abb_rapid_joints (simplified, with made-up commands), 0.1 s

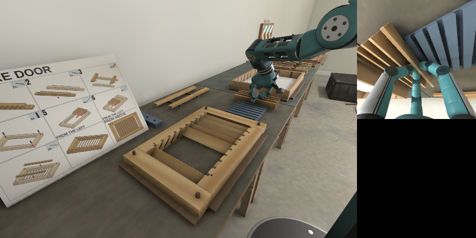R joints 57 20 61 -39 -86 -46, 248 -419 39, 10 -35 -93, 100 3 9, 2, tips 0 -7 151, 12 7 153, -6 3 152. Torso joints 835. Base. Camera 475 393 357, 15 -86 -48, -99 -16 -2
MoveAbsJ [57.3,19.5,60.7,-39.2,-86.2,-45.8], v10, fine, tool0;
g_MoveTo 2.0;
Set_thumb [0.0,-7.1,150.9];
Set_index [12.1,7.0,152.7];
Set_middle [-5.9,3.4,151.6];
Set_torso [835.1];
Set_base [0.0,0.0,0.0];

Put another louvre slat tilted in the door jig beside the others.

g_MoveTo 1.1;
Set_thumb [0.0,4.6,144.4];
Set_index [-8.1,-4.6,140.0];
Set_middle [11.2,-6.1,139.2];
Set_base [-0.2,0.0,0.0];
